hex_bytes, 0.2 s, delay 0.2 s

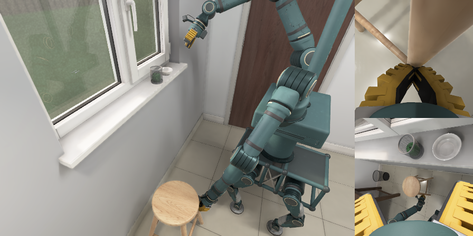R 46 267 1027, -56 76 -32, 8 44 90, 87. L 136 1110 634, -45 89 -4, -19 -5 98, 0. Camera 1336, 0 58 82, 100 0 0

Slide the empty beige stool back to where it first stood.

80080080080080080000083E808823800800800FFF
